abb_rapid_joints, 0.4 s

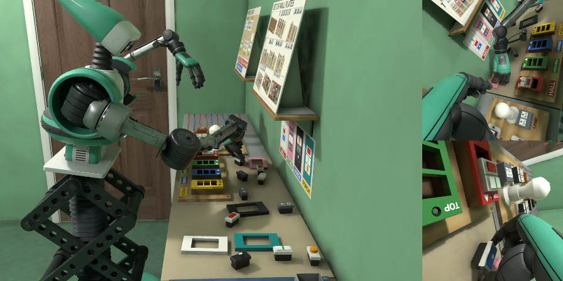R joints 70 4 -71 69 80 -52 -77, 527 192 29, 44 24 -86, -48 88 0, 25, tips 15 18 124, 15 72 125, 7 43 71, -10 40 63, -21 39 57. L joints 100 113 -61 124 125 -82 -27, 320 369 302, 2 0 -100, -71 70 -1, 96, tips 15 12 123, 21 -106 124, 4 -106 125, -13 -107 122, -28 -104 102. Torso joints 219. Base. Camera 369 -1270 546, 3 96 -29, 100 -3 0
T_ROB_R: MoveAbsJ [69.9,3.6,-71.4,69.1,80.2,-52.2,-76.6], vmax, fine, tool0;
T_ROB_R: g_MoveTo 24.8;
T_ROB_R: Set_thumb [14.8,18.0,124.0];
T_ROB_R: Set_index [15.0,72.3,125.1];
T_ROB_R: Set_middle [6.6,43.3,71.3];
T_ROB_R: Set_ring [-9.6,39.7,63.4];
T_ROB_R: Set_little [-20.8,38.9,57.0];
T_ROB_L: MoveAbsJ [100.3,113.2,-60.5,124.1,125.1,-81.7,-27.5], vmax, fine, tool0;
T_ROB_L: g_MoveTo 96.0;
T_ROB_L: Set_thumb [15.0,12.0,123.1];
T_ROB_L: Set_index [21.1,-105.7,124.2];
T_ROB_L: Set_middle [4.0,-106.2,125.3];
T_ROB_L: Set_ring [-12.5,-106.9,121.5];
T_ROB_L: Set_little [-28.1,-104.4,102.2];
Set_torso [219.0];
Set_base [0.0,0.0,0.0];

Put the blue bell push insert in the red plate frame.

T_ROB_R: MoveAbsJ [70.3,3.8,-71.2,69.8,80.1,-52.7,-75.9], vmax, fine, tool0;
T_ROB_R: g_MoveTo 10.2;
T_ROB_R: Set_thumb [15.7,29.8,122.8];
T_ROB_R: Set_index [16.1,61.2,123.3];
T_ROB_R: Set_middle [6.6,43.3,66.8];
T_ROB_R: Set_ring [-9.6,39.7,58.9];
T_ROB_R: Set_little [-20.6,39.4,53.6];
Set_base [0.1,0.0,0.0];
